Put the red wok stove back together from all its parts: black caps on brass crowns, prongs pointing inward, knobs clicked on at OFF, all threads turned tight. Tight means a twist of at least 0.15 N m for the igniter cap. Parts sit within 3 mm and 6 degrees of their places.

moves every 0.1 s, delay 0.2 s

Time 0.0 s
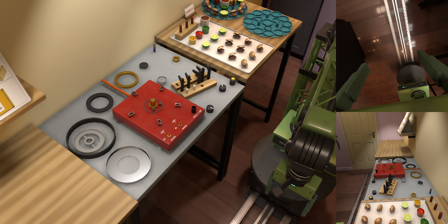C546 R590735388500600500421500562104e645660489

hold
B500500497
B499500489
B497500479
B495500468
B494500458
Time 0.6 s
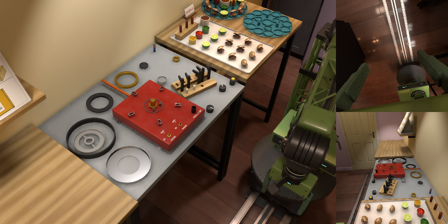C546 R587735391500600500423500564104e645660490

B494500449
B493499442
B492498435
B490498430
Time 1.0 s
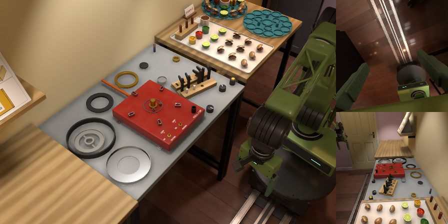C546 R565735408500600500432500574104e637660498

B490498426
B490497424
B490496423
B490496423
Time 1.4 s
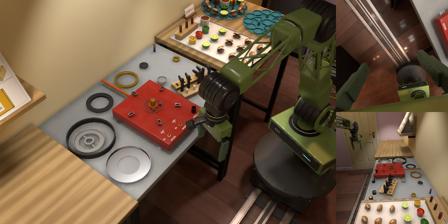C546 R536735444500600500450500587104e626660514

B491496425
B492495429
B493495435
B494495441
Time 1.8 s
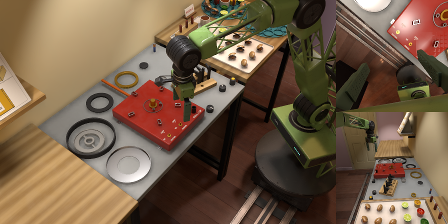C546 R514735488500600500472500596104e618660535

B495496449
B496497457
B497497467
B498497477
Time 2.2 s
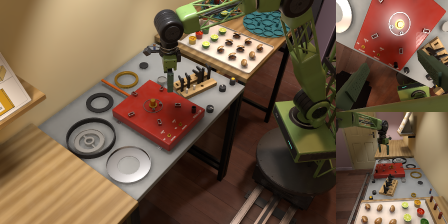C546 R504735524500600500489500599104e614660553

B499498487
hold
hold
hold
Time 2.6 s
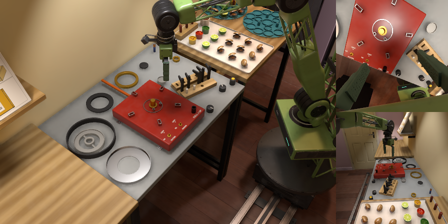C546 R501735537500600500495500600104e614660561

hold
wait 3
R500501500e499495500
Re499491500
Re499490500
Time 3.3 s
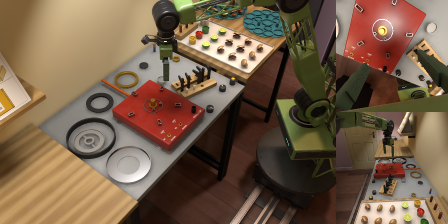C546 R501735537500600500495500600104e614660561

Re499490500
Re498488500
Re498486500
Re498485500
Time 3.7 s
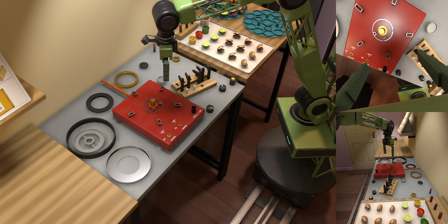C546 R501736537500600500495500600104e613656561

Re497484499
Re497483499
Re496482499
Re496482499
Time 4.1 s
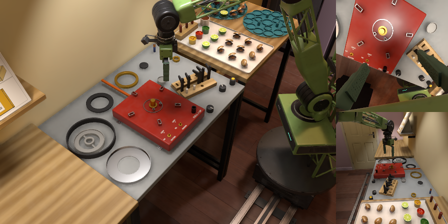C546 R501735537500600500495500600104e612650561

R500501500e496482499
Re495482499
Re495482499
R500500500e495483499
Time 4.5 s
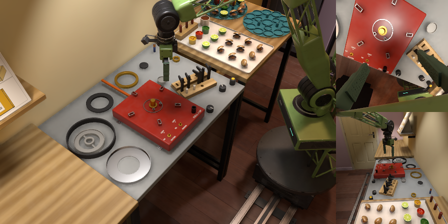C546 R501735537500600500495500600104e610642560

Re495483499
Re494483499
Re494483499
Re494483499
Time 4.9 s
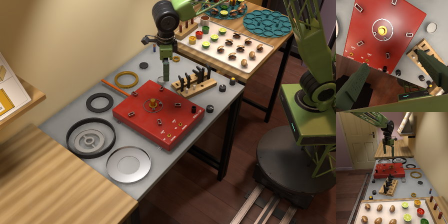C546 R501736537500600500495500600104e608634560

Re494483499
R500500500e493484499
Re493484499
Re493484498
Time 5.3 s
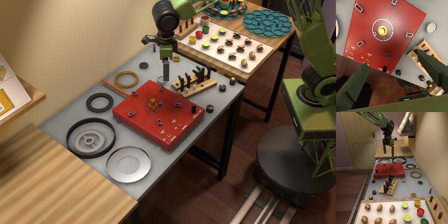C546 R501736537500600500495500600104e605626559

Re494486499
R500499500e495489499
Re496491499
hold
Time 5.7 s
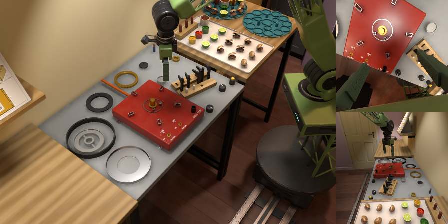C546 R501736537500600500495500600104e602620559

Re498495500
R500499500
hold
hold
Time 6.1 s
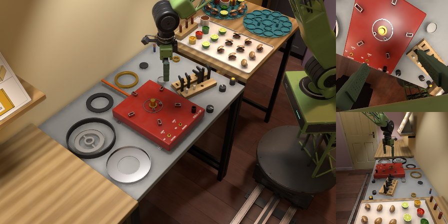C546 R501736537500600500495500600104e600617558

hold
R496504493500501500500
R491509484500501500460
R485516475500502500460
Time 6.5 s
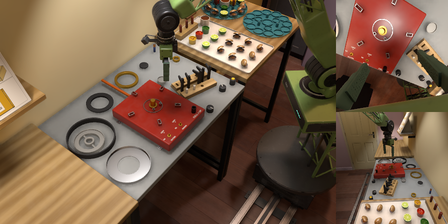C546 R501735537500600500495500600104e600616558

R481520468500503500460
R478525463500504500460
R478526463500504500460
R478526463500504500460
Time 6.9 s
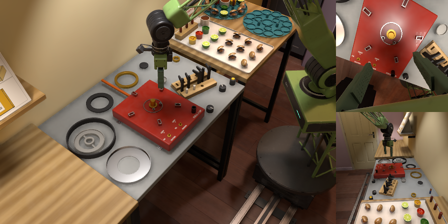C546 R497740529500600500498500600085e592622552

R478527463500504501464
R479528463499503501500
R480529464499503500500
R479531466500503500500
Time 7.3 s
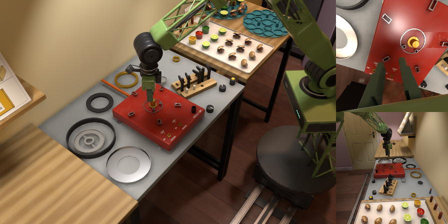C546 R485754510500600501505499600021e580633541

R480532466500503501500
R481533467499503501500
R482536470499503500500
R485537476500503500500
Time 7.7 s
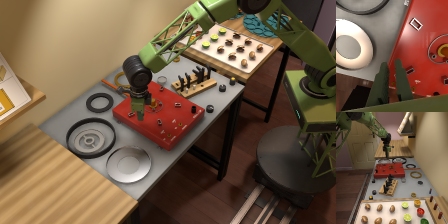C546 R476767494500600500509500600014e569646531

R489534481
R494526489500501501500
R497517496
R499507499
